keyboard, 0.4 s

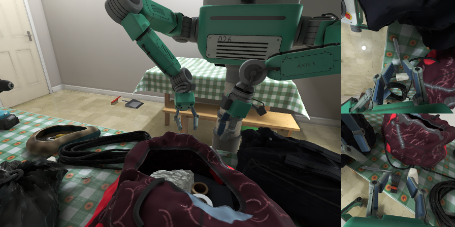R 63 330 584, 8 58 -81, -100 1 -9, 44. L 174 331 531, -29 96 -4, 14 0 -99, 23. Base. Camera 421, 0 43 90, 100 -1 0

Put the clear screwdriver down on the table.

R> r4 L> r4
